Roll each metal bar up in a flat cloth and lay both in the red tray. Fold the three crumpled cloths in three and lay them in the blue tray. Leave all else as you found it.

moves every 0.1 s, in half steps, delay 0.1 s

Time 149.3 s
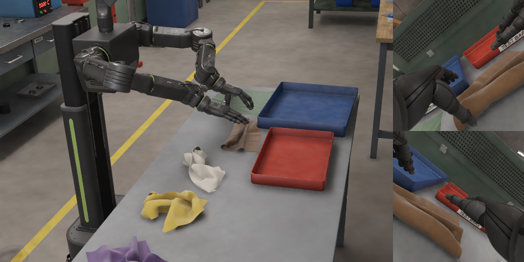C525 R518716717533594500590469468043t564553585i520603597m503613598r486613590l468602574e426651685 L530716755526595481408531526081t513510603i518412605m503410605r490410602l477414587e495667844

Rt464464505i499493503m500488503r502488505l505494505
Rt481484498r500493503l503497502
Rt493495499m500494501r500494502l502496502 Lt500498501i500501500l500499500
Rt495499500i500497501m500496500r500495501l501496503 Lt500495502i500502501m500501500r500503500
R501500503i500499500m500499500r500499500l501499501 L500500500t500487503i500506501m500503500r500505500l500502501
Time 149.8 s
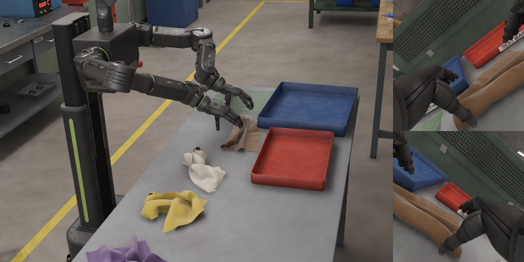C525 R518716717533594500590469468081t515491604i518589604m503590605r489591602l476589585e426651685 L530716755526595481408531526081t513510603i518413605m503410605r490410602l477414587e495667844

Rt499503501i500495501m500496500r500495500l500497502 L501500498499500497500t500497501i500501500m500505500l500502501
R503502503t500506501i500496501m500499500r500493500l500495503 L499502497t500499500i500499500m500501500r500504500l500503502
R503502503501502498500t500519503i500489502m500494500l500495503 L499502497t500489501i500505501m500504500r500504500
R502502505t500504500i500496500m500496500r500498500l500499501 L498504499498500499500t500501499i500502500r500502500l500499500
R502504505t500501499i500497500m500496500r500496500l501497502 L500504500t500499499i500503500m500505500r500504500l500503501
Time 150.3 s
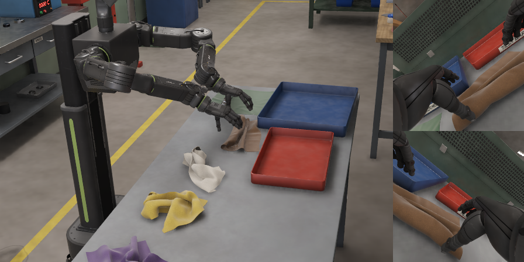C525 R519716717533594500590469468074t513498605i518583606m503586605r489583602l476583588e426651685 L531716754527594481409532526075t513502605i518416606m503414605r490417602l477416588e495668844

R503506503501500498500i500499499m500495500l501497501 L500504500498500499500t500502499i500501499m500505500r500504500l500504502
R503506503t500500499i500497500r500496500l500496502 L500506500t500498499i500502499m500505500r500505500l500502501
R503506503499500497500t499503500i500497500m500495500r500496500 L498506499499500497500t500496500i500503500m500505500r500504500l500504502
R501506503499500497500t499505500i500496500m500495500r500495500l500495502 L498508499i500504500m500505500r500505500
R501508503t500505500m500495500l500497501 L498508499t500495500i500505500m500505500r500505500l500505502
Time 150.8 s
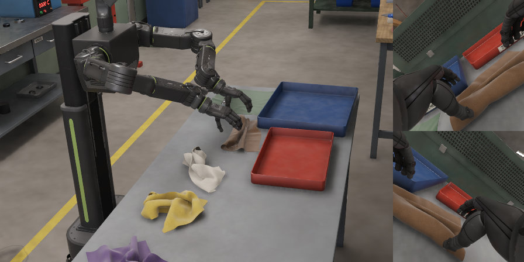C525 R520717717534594500589468468064t513501605i518577606m504579605r490578602l476579590e427652685 L531718753528594480409532525065t513499605i518421605m503422605r490422602l476420590e495669843

R501510503501500498500t500504500i500496500m500495500r500495500l500496501 L500508500498500499500m500505500r500505500l500505501
R501510503t500504500i500496500m500495500r500495500l500496500 L500510500t500496500i500504500m500505500r500504500l500505501
R501510503501500498500t500504500i500496500m500495500r500495500l500494500 L500510500498500499500t500496500i500505500m500505500r500505500l500505500
R499510502t500504500i500496500m500495500r500496500 L497510501498500499500t500496500m500505500l500504500
R499510502t500504500i500496500m500496500r500497500 L497512501t500496500i500504500
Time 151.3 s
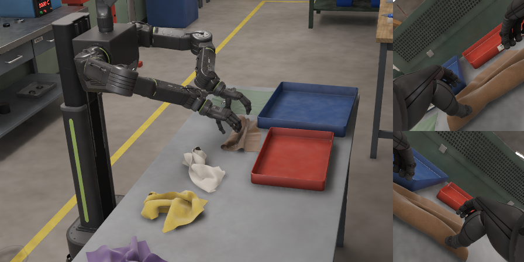C525 R520720717535594500589467468051t513507605i518571606m504571605r490570602l477572592e428654685 L531720753529594479409533525052t513493605i518428606m503429605r490429602l477428592e495671843

R499512502t500507500i500496500l500499500 L499512502t500494500i500503500r500502500
R499514502t501519497i500490499m500495499 L499516502t501482498i500510499m500505499
R499518502t500504500i500498500m500498500r500499500l500499500 L499518502t500499500i500502500m500502500l500501500
R499522502t500497500 L499522502t500495500i500504500m500503500
R499526502t500494501i500501500m500499500r500497500l500497500 L499526502t499505500i500499500r500503500l500503500e497510497
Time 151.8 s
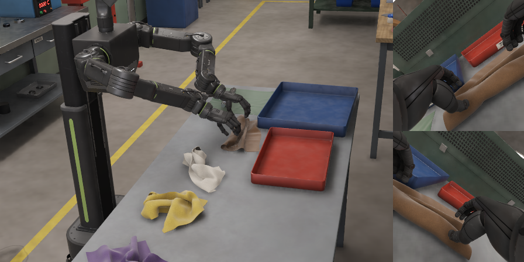C525 R521723717535594500588467467030t513521603i517562605m504565605r490568602l477569591e428656686 L531723753529593479409534525032t513480604i518437605m503435605r490433602l477431592e494673843

R499526502t500495500i500501500m500501500r500499500l500499500 L499526502t500504500i500499500m500499500r500501500l500501500
R499528502t500498500i500501500e509516504 L499528502i500498500
R499522502m500501500e509510504 L499522502t500503500
hold
hold
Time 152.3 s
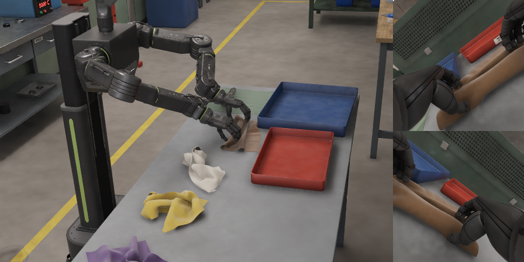C525 R521728718535594501588467468040t513513604i518565605m504566605r490566602l476567591e429660686 L531728753529593479409534525040t513486604i518435605m503434605r490434602l476433592e494675842

hold
R499502502
Rt500498500 L499502502
Rt500502500i500496500m500497500r500496500l500495500 Lt500498500i500503500m500503500r500503500l500503500
Rt500504500i500495500m500491500r500495500l500494500 Lt500496500i500505500m500509500r500509500l500508500
Ri500495500m500493500r500495500l500494500 Li500505500m500510500r500505500l500505500
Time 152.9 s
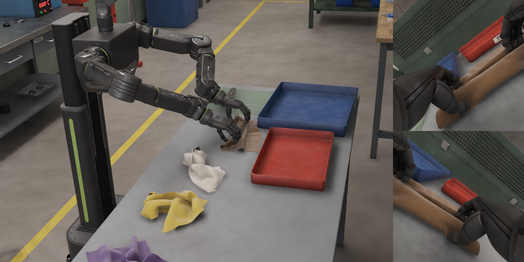C525 R521729718535594500589467467037t513515604i518564605m504565605r490564602l476565591e430660686 L531729753529593479409533525037t513485604i518436605m503435605r490435602l476434592e494675842

R499500502499500497500t500504500i500495500m500495500r500495500l501494500 Lt499496500i500505500m500505500r500505500l501505500
Ri500495500m500496500r500495500 Li500505500m500503500r500504500l501504500
Rt500503500r500495500 Lt499497500
R499498502500500500500t500503501i500497500l500499500 Lt500497500i500503500l500502500
Rt500499501i500499500m500499500r500497500l500498500 Lt500499500i500501500l500501500
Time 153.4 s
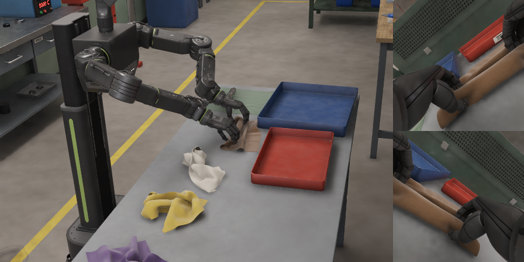C525 R521729718536593500588466468025t513520604i518557605m504557606r490557602l477558591e430660686 L531729753529593479409533525025t513480604i518443605m503443605r490444602l477442592e494676842

Rt501512497i500493498m500495498r500493500l500494500 Lt501489498i500506499m500504499r500506500l500506500
Rt502524492i500486496m500491497r500492500l500493500 Lt502478493i500512496m500507497
Lt503471489i499516495m500510497
Rt502527491i499486496r501493497 Lt503471489r500503500l500502500
Rt503530489i499485495m500491497r501491497l500499500 Li499516495l500501500
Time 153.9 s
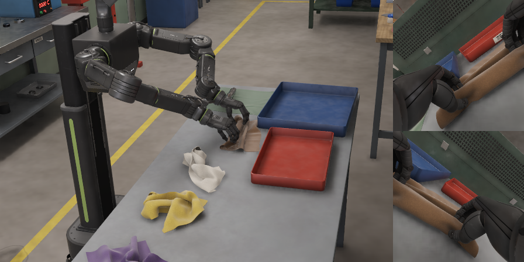C525 R521729718536593500588466468022t513520605i518554605m503555605r489554604l477551592e430660686 L531729753529593479409534525022t512478604i518444605m503443605r490449602l477448592e494676842

Rt503531488r501492497l500499500 Lt504471488i500517494m501511496r500502500l500502500
Ri499484494m500490497r501494498l500498500 Lt504471488i500518494l500502500
Rr501494498 Lt504470488i499518494m501512496r500502500l500502500
hold
R499502502t504532487i500483494m501489496l500499500 Ll500501500
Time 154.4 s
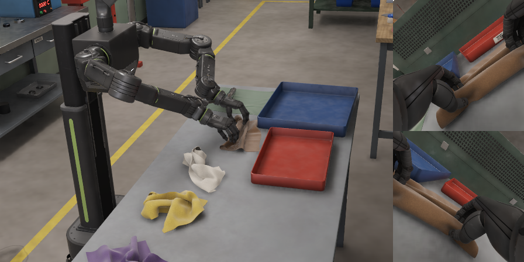C525 R521729718536593500588466468021t512521604i517553605m503555606r489554603l477549592e430660686 L531729753529593479409534525022t513478604i518445606m504444606r490452602l477450592e494676842

Ri500483494 Li499519494m500512496r500501500l500501500
Rl500499500 Lt503469488m500513496
Rm500488496 Ll500501500
Ri498483494l500499500 Li498519493r500502500l500501500
L500506500500500500500t504470487m501514495l500502500
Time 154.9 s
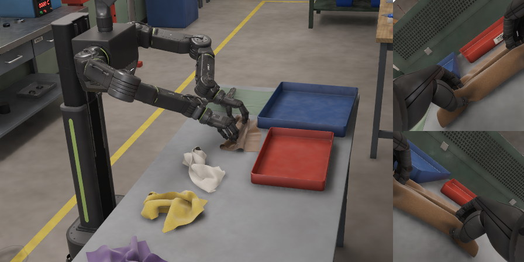C525 R520728718536593500588466468016t513525604i518551605m503555606r490553603l477548592e430660686 L531728753529593479409534525019t512476604i519446606m503444607r490453603l477452592e494675842

Rt503523492i499487496m501489496 Li498519493
Rt501511497i500491497m501491497r500497499l500499500 L503512499t504473488
Rt500500501i500494498m501494498l500498500 Lt502486495i500513496m500511496
Rt499494504i499495499m500494499r499500500 Lt500498500i500509497m500508497r500501500
Rt499491505i499495499 Lt499505503i500507498m500507498l500501500
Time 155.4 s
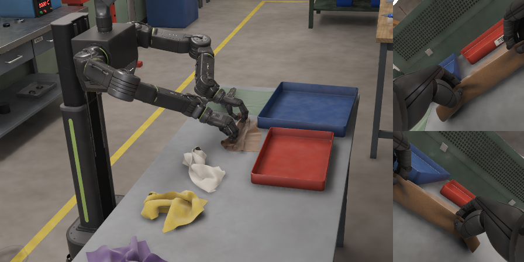C525 R521727718537593500588465468000t515542598i518550605m503552606r490549602l477546592e430659686 L531727753530593478410535525000t515458598i518449605m504447606r490454603l477453592e494675842

Rm500495499 Lt498510505i499506498m500507498r500502500
Ri500493498l500499500 Lt498511506
Rr501500500 Lm500506498
Rm500495499
hold
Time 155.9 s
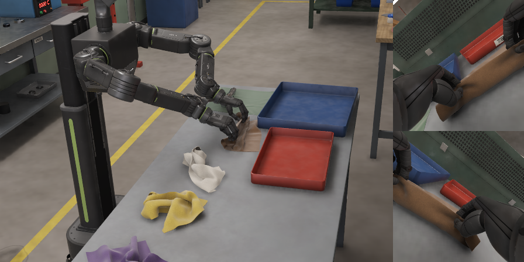C525 R521727718537593500588465468000t515544598i518552606m503551606r489550602l476545592e430660686 L531727753530593478410535525000t515456598i517447606m503447606r490456603l477454592e494675842

Ri499492498
Rt498490504m501495498
Rt498492504i499491497
Rt498493504i499490497m501494498l500499500
Rt498494504i499490497m500495498
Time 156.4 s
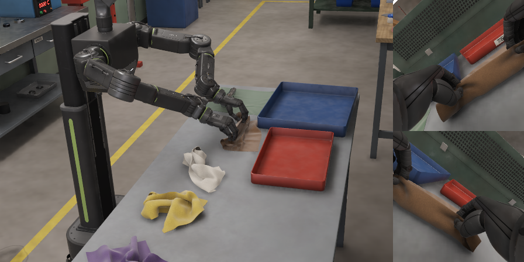C525 R521727718537593500588465468000t515544598i518551606m504549606r490550602l476545592e430660686 L531727753530593478410535525000t516456598i517447606m503447606r490456603l477454592e494675842

Rt499495503i499489496r500499500
Rt499496503i499488496m500495498
Rt499497502i499487496 Li500508498
Rt499498502i499486496m500495498r500499500
Rt499499501i499485495m500494498
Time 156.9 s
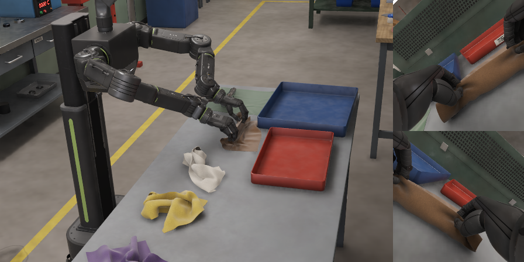C525 R521728718537593500588465468000t515545598i517552607m503548605r490549602l476544591e430660686 L531727753530593478410535525000t516456598i518447606m503448606r490456603l477454592e494675842

Rt499501500r500499500l500499500
Rt500502499i500484494m501494497r500498499
Rt500503499i500483494m501493497
Rt500504499
Rt500505498i498482493 Lt497510505m500505499
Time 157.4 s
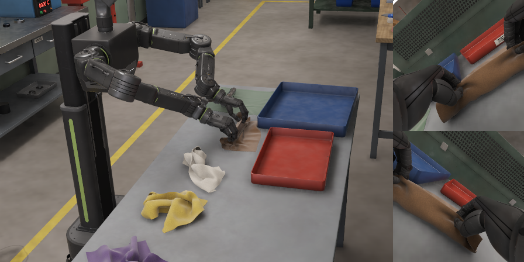C525 R521728718536593500588466468000t516544598i519551607m504546605r490547601l476543591e430660686 L531727753530593478410535525000t516456598i518447606m503449606r490456603l477454592e494675842

Rt499507497m500494497 Lt497511505
Rt500507497i498481493 Lt497510505i499509498
Rt501508496i500480492m500493497 Lt497509504m500505498l500501500
Rt501509496i500479492 Lt498507504i499510497
Rt501510494i499478491r500499500l501499500 Lt498506503i500511497m500506498r500501500
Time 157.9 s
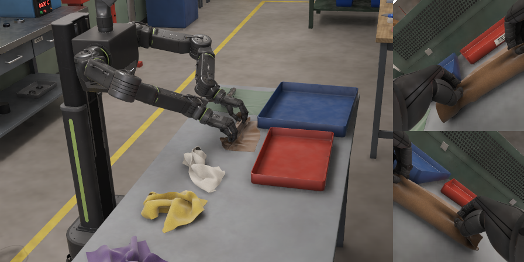C525 R521728718536593500588466468000t516545598i520551607m503545605r490546601l476543591e430660686 L531727753530593478409535525000t516456598i517447606m503450606r490456603l476455592e494675842

Rt499512494m501494497 Lt498505503i500512496
Ri491482492m501494497l500498500 Lt498504503i500513496m501505498
Rr500499500l500499500 Lt498502502i499514496m501505498l500501500
Rt501512493i492481492m501493497l500499500 Lt498501501i499514495m501506497
Lt498500501i499516495r500501500
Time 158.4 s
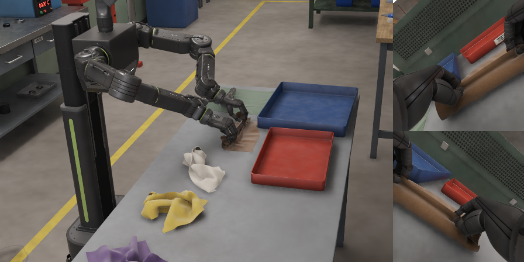C525 R521728718536593500588466468000t514545599i522550607m503544605r490545601l477541592e430660686 L531728753529593478409534525000t517456598i518447607m504451606r490457603l476456592e494675842

Ri494479491r500499500 Lt498499500i499516494m500507497
Rt501512493 Lt498498500i498517494
Lt498497499
Rr500499500 Lt498496499i498518494m501508497
Lt499495498i499519493l500501500
Lt499494498i500520493
Rr500499500 Lt500493497i500521492m500509496r500501500
Lt500492496i499522492
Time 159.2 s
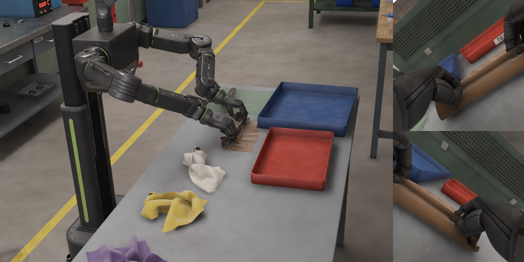C525 R521729718536593500588466468000t515545599i522550607m504544605r490544601l477541592e430660686 L531728753529593478409534525000t516455598i517447607m504452606r490458603l476457592e494675842

Lt499491495i497522491m500509496
Rr500499500 Lt499490495i497523491
Ll501501500
hold
Rr500498499 Lt499489495m501509496r500501500
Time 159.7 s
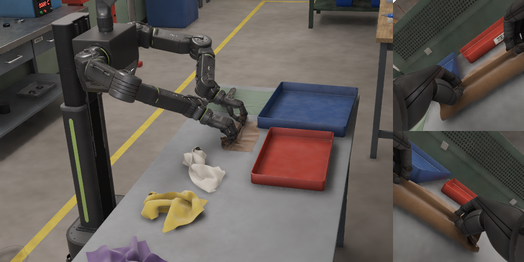C525 R521729718536593500588466468000t515545599i522550607m504544605r490543601l477541592e430660686 L531728753529593478409534525000t517455598i523449607m503454605r490459603l476457592e494675842

Lt500489494l500501500
Li491517493l500501500
Lr500501499
Lt500489494
Lm500509495r500501500l500501500
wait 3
R498500499t501511494i494480491r500499500 L499502502t500490495m500509496l500499500
R500498500t500502499i495486494m500497498r500502501l499504501 L499500502t499499500i491511496m499504497r500496500l499496500
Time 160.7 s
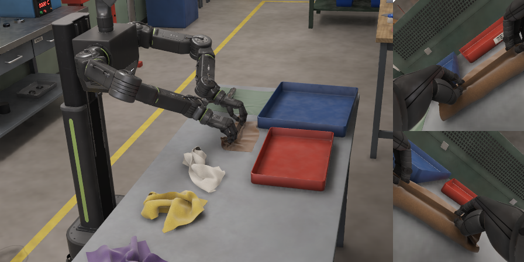C525 R521729718536593500588466468000t515545599i522550607m504544605r490542601l477541592e430660686 L531729753529593479409534525000t515454598i526453606m504455606r490460603l477460592e494675842

R500496500t498490504i495495497m499503499r500506501l499507500 L502498501t498512505i492501499m499498499r500494499l499492500
R500494500t497485505i495498498m499505500r500507501l500508500 L502496501t498516506i493500499m499497499r500490500l500491500
R500492500t497480506i496501499m499508501r500508501l501508500 L501494503t500522506i496497498m500494499r500492500l500490500
R500492500t498481505i497500499r500504500l500506500 L499492502t500521506i497500498m500497499l501495500
R500494500t498478504i498505499m500506500r500505500l500507500 L499494502t499525505i498496499m500494500r500494500l500494500
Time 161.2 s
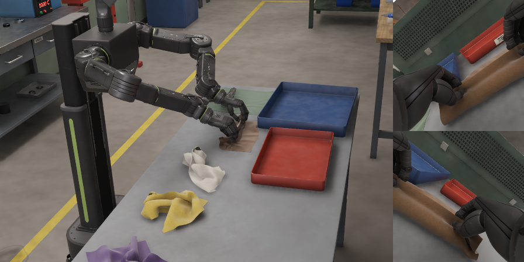C525 R521727718536593500588466468002t514536602i518550605m503550605r490550602l477550592e430659686 L532727753529593479409534525000t514462601i518450605m503450605r490451602l476449592e494675842

R500492500t498482503i500502500m500502500r500502500l500504500 L499494502t499523503i499497500m500497500r500496500
R498492499502500505500t498481501i501505500m500504499r500505500l501506500 L499494502502500505500t499524502i501495501m500496501r500494500l500495500
R499488502502500510500t499486500i501503501m500502500r500503500 L499492502502500510500r500497500
R499486502503498512500t499488499i500505500m500504500r500505500l500505500 L499486502503502512500t498517499i501496500m500496500r500495500l501495500
R499482502504498515500t500493499i500503500 L499484502504502515500t498510499i500497500
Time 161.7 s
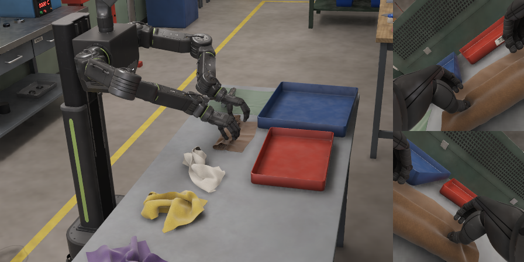C525 R521726717533594501589469467029t512514605i518555605m503555605r490556602l477558592e430658686 L532726753526594480408531525029t513486605i518444605m503445605r490444602l477443592e494674842

R499480502504498515500t500495499i500504500m500505500r500505500l500504500 L499482502504502515500t498508499i500496500m500496500r500496500l500495500
R499480502504498515500t501503500i500505500m500505500r500505500l500505500 L499482502504502515500t499505499i500495500m500495500r500495500l500495500
R499480502504498515500t501507500e508478508 L497478501504502515500t499501499
R497478501504498515500t501505500i500505500m500505500r500505500l500505500e503480503 L497478501504502515500t500494500i500495500m500495500r500495500l500496500e503478493
R497478503504498515500r500503500 L497476503504502515500t501491501e502474494
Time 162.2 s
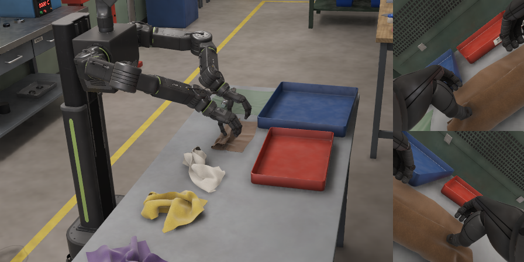C525 R521722717523597505593480468036t512513604i517562605m503562605r490562602l477564592e431652687 L532722753516597482406520527044t512495604i518438605m503438605r490438602l477436592e494671842

R497474503504498515500t500499500i500503500m500504500r500504500l500504500 L497476501504502515500t501494501i500496500m500496500r500496500l500496500
R497474503504498515500t500498500i500503500r500503500l500503500 L497474503504502515500i500497500
R497476503504498515500e504484506 L497476503504502515500
R497482503504498511500 L497482503504502511500
hold
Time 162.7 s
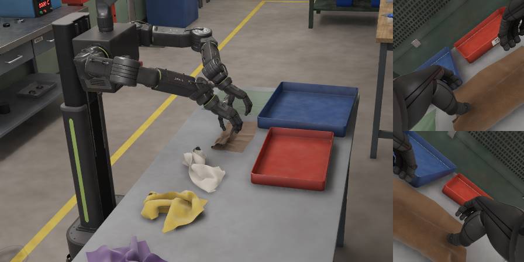C525 R520718718512599508594491469041t512512604i518566605m503566605r489567602l477569592e431647688 L531718753505599485405509529042t513488605i518434605m503434605r489433602l477432592e495666841

hold
hold
hold
R484504506499500502500m500501500 L486504507m500499500r500499500l500499500
R472508510i500501500 L474508510499500502500i500499500
R461512514501500503500 L463512515501500503500
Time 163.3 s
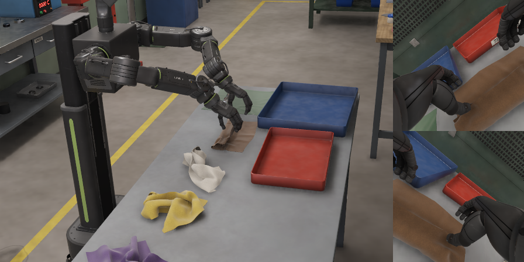C525 R520717718510599509595493469042t512512604i518566605m503566605r489567602l477569592e430647688 L530717753503599486405507530042t513488605i518434605m503434605r489433602l477431592e495665841

R461514514501500503500t500499500r500501500l500501500 L461514514
R464516513 L464514513501500503500
R469516511501500503500m501501500 L469516511500500504500t500501500
R476516509500500504500 L476516509
R482516507 L482518507
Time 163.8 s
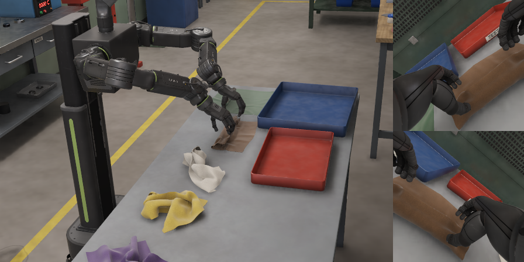C525 R513720720509599510595494469043t512511604i518567605m503567605r489568602l477570592e427649686 L523720755502599487405506530043t513488605i518433605m503433605r489433602l477431592e495667844

R489518506501498503500 L489518506501502503500
R491518505501498503500 L492520503
R494520504 L497520503501500503500e499504497
R497520503 L497520503
R497520501 L497520503
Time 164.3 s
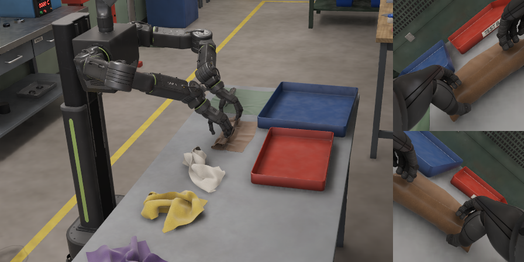C525 R510724721507599510595497470044t512511604i518567605m504568605r489568602l477570592e427650685 L521724756499599487405503530044t513489605i518433605m503433605r489433602l477431592e495669844

R497520501501500503500 L497520503
R497522503e512504507 L497522501501500503500
R498522504e514504508 L499522502
Re507506503 L499516502
hold
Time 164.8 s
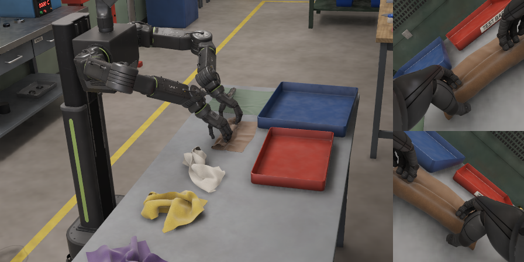C525 R510729721505599511595498470044t512511604i518567605m504568605r489568602l477570592e428652686 L521729756498599488405502530044t513489605i518433605m503433605r489432602l477431592e495671844

R497502501
hold
Lm501499500
hold
hold
hold
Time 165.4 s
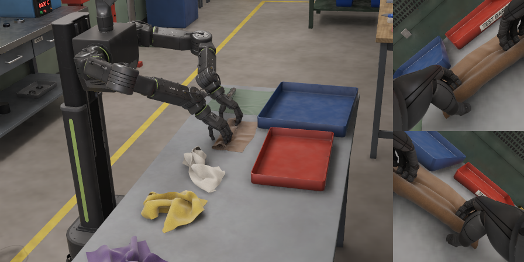C525 R510730721505599511595498470044t512511604i518567605m504568605r489568602l477570592e428653686 L521730756498599488405502530044t513489605i518433605m504433605r489432602l477431592e494671843

Rt500502500i500498500m500498500r500498500l500498500 Lt500498500i500502500m500501501r500502500l500501500
Rt501505500m500499500r500494500l500494500 L502500501t500495500m500501500r500506500l500506500
Rt500502500m500498500r500498500l500499500 Lt500498500m500501500r500502500l500501500
Rt500502500i500499500r500495500l500495500 L502500501t500497500i500501500r500505500l500505500
Rt500507500i500496500m500497500r500496500 Lt500492499i500505500m500502500r500505500l500504500
Rt500500501i500499500m499500500r500498500l500498500 Lt500499500i500501500m500500501r500502500l500502500
Rt500506500i500497500m500498500r500497500l500497500 Lt500493499i500504499m500502500r500503500l500503500
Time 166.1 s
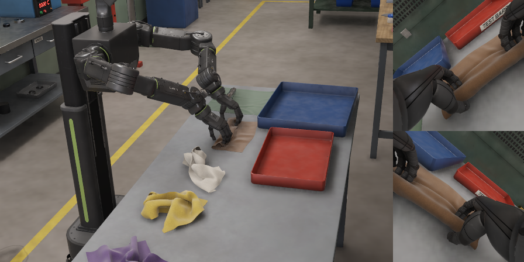C525 R510730721505599511595498470035t513517604i517564605m504565605r489562602l477563592e428653686 L521730756498599488405502530034t513483604i518437605m504436605r489438602l477437592e494671843

Rt500499500m500498500r500499500l501500500 Lt500501500i500501500r500499500l500499500
Rt500503499m500499500r500496500l500497500 Lt500498500i500502500m499500500r500503500l500503500
Rt500508499i500496500m500498500l500497500 Lt501493499i500504500m500501500r500503500
Rt500499500i500499500m500497500r500501500l500501500 L499498502t501487497i500507499m500503500r500504500l500503500
Rt500499500i500498500r500499500l500501500 Lt501486497i500507499m500504500l500502500
Rt500501500i500499500m500499500r500496500l500498500 Li500507499m500504500r500503500l500503500
Rt501509498i500495499m500499499l500496500 Lt501489497r500503500
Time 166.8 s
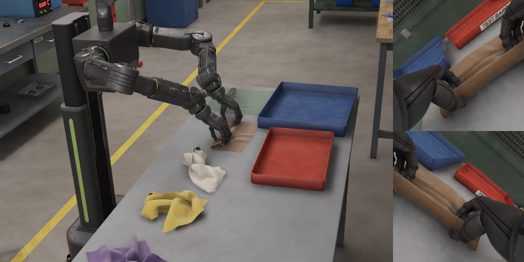C525 R510730721505599511595498470028t513520604i517560605m504562605r489561603l477562592e428653686 L521730756498599488405502530024t513476603i518441605m504439605r489442603l477440592e494671843

Rt501515497i500493499m500497499 Lt501490498r500503500l500503500
Rt500499500i500499500m500499500r500499499l500499500 Lt500493499i499506499
R497498503t500504499i500497499m500499500r500497499l500498500 L497498501t500496499i499505499r500502499
R495498502t500507498i500495499m500498500r500496499l500498500 L495500502t500497499i499504499r500502499l500501500
R489498504t500503500i500498500m500499500 L489500504t500497500
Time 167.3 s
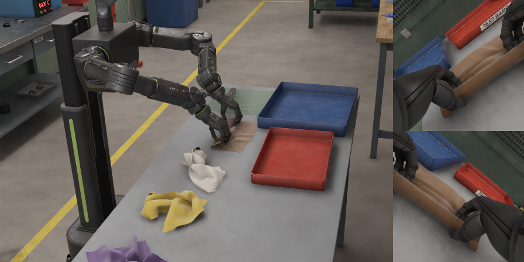C525 R510730721505599511595498470025t513522604i518559605m504560605r489558602l477558592e428653686 L521730756498599488405502530023t513476604i518441605m503440605r489445603l476444592e494671843

R484498506t500502500 L484500506t500498500i500503500m500501500r500502500
R479498508 L479498508t500499500i500502500
R476498509t500502500r500497500l500499500 L476498509l501501500
R474498510t500501500 L474498510
R474498510 L472500510
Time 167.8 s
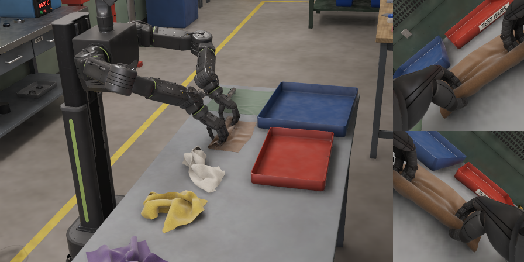C525 R507730722505599511595498470024t513522604i518558605m504559605r489557602l476556592e427653685 L519730757498599488405502530024t512477604i517441606m503440605r489447602l476445592e495671844

R471498511i500499500r501497499 L469500511
R469498511t500501500 L469500511t500499500
R469500511l500499500e491498496 L468498512
R469500511 L469498511
R471500511 L471498511e502492505
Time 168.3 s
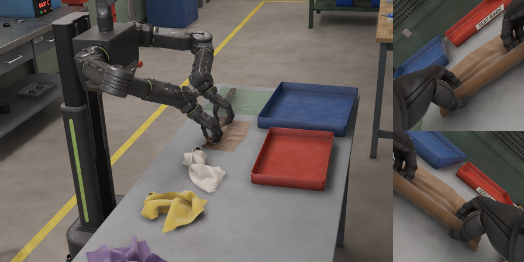C525 R502730723505599511595498470025t513521605i518558606m504559605r490555602l476555592e423653683 L513730759498599488405502530024t512477604i517441606m503440605r489447602l477445592e495672846

R473500512 L474500510t500499500e503484503
R476498509 L476500509e503480499
R479498508 L480500506e503480499
R484498506 L484498506e502486501
R489500506r500498500 L487498505e501492498
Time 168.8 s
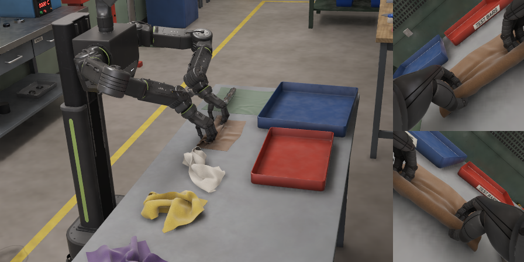C525 R497730725505599511595498470025t513521605i518558606m504559605r490555602l476555592e421653682 L508730760498599488405502530024t512478605i517442606m503440605r489447602l477445592e495669847

Lr500501500
hold
Ll500501500
R497498501
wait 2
L499500502
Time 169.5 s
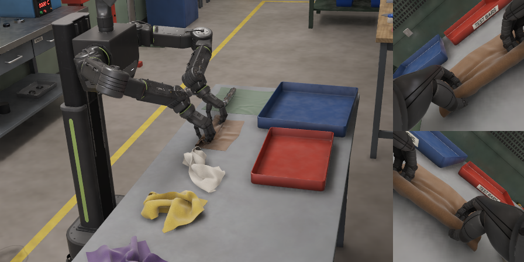C525 R495730726505599511595498470025t513521605i518558606m504559605r489554603l476555592e420653681 L507730761498599488405502530024t512478605i517442605m503441605r489447602l477446592e495668847

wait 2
Rt500501500r500499500l500501500 Lt500499500r500499500l500499500
Rt500499500i500501500m500501501r500503500l500504500 Lt500502500i500499500m500499500r500496500l500495500
Rt500497500i500502500r500506500l500507500 L499498502t500504500i500498500r500492500l500492500
Ri500503500r500507499l501507500 Li500497500m500498500r500492500l500492500
Rt500497500m500501500
Rr500502500
hold
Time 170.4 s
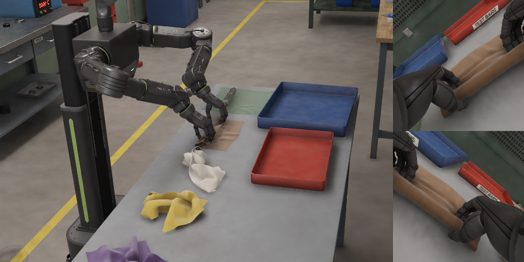C525 R495730726505599511595498470029t512519605i518561606m504560606r489561602l477562592e420653681 L507730761498599488405502530030t512482605i517439605m503439605r489439602l477438592e495668847

Rt500501500i500499500r500499500 Li500501500m500501500r500501500
R499498502t500498500i500502500m500502500r500502500l500502500 Lt501502500i500498500m500498500r500498500l500498500
L499498502
Lr500498500
Rt500500499i500499500m500499500r500499500 Li500501500m500501500r500501500l500500499
R499496502t500498500i500502500m500502500r500502500l500503500 L499498502t500503500i500498500m500498500r500498500l500498499
Rt501500500i500499500m499500500r501500500l500500499 L499496502t499500500i500501500m500501500r500501500l500500499
R499492502499500497500t500497500i500503500m500503500r500503500l500502500 L499494502499500497500t500502500i500497500m500497500r500498500l500497500
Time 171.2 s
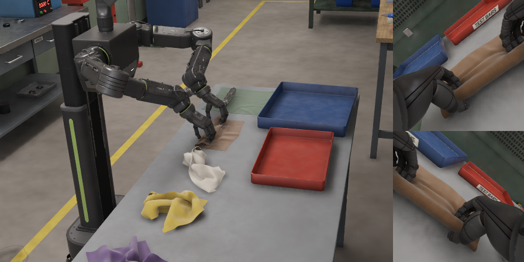C525 R495730726505599511595498470033t512516604i518562606m504562605r489562602l477565592e420653681 L507730761498599488405502530034t513484605i517438605m503438605r489437602l477436592e495668847

R499490502t500499500i500500499m500501500r500501500l500500499 L497490501498500495500t500500499i501500500m500500501r501500500l500500501e502484496
R497484501498502495500t500498500i500502500m500502500r500502500l500502500 L497484501498500495500t500502500i500498500m500498500r500498500l500498500e502478496
R497480503499502493500t500499500m500500499r500501500 L495478502499500493500t500501500i500500499m500501500r500499500l500501500e501470492
R497474503497502492500t500499500m500501500r500501500 L497472503499500493500t500502500i500498500m500499500r500498500l500499500e502468496
R497468503497500492500 L497468503497500492500t500501500i500499500r500499500e502464496
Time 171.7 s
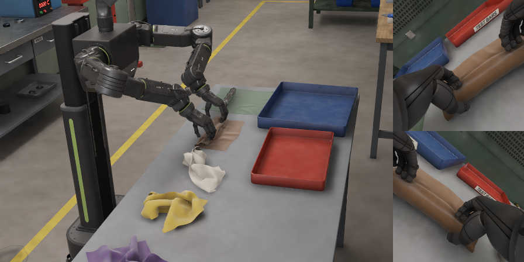C525 R495727726508599510595496469038t513514604i518565605m503565605r490565602l477567592e419653681 L507728760500599487405504530038t512486605i518436605m503436605r489435602l477434592e495665846

R497464503497500492500t500499500i500501500r500501500l500501500 L497464503497500492500m500498500r500499500l500498500e500458496
R494460504497500492500 L497460503497498492500l500499500e499444493
R495466502 L497466503e498454490
R497478503 Le498466495
hold
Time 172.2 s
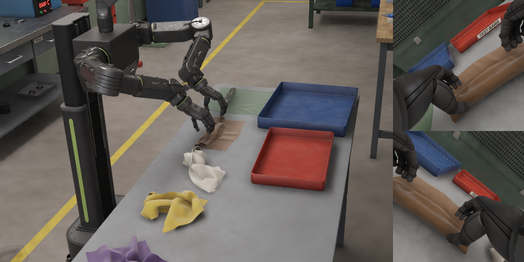C525 R495721726513599508594490469040t512513604i518566606m503565605r490566602l477568592e417651680 L506721761506599485405510529040t512487604i518435605m503434605r489434602l477432592e495656845

hold
hold
hold
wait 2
Lt505498500i500495500m500499500
Lt527484498i501480498m500490501r500495501l500499500
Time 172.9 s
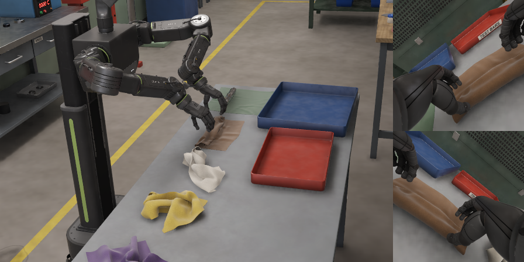C525 R495720726513599508594490469040t512513604i518566606m503565605r490566602l477568592e416651680 L506720761506599485405510529040t512487604i518435605m503434605r489434602l477432592e495654845

Lt543465487i503464491m500470501r499481500l498493499
Lt541449472i504456482m500447488r497462493l494482494
Lt516442462i503466481m500452483r496454482l491471484
Lt493454467i502483487m500471484r497463479l492474483
Lt486474482i501493494m500489491l495482485
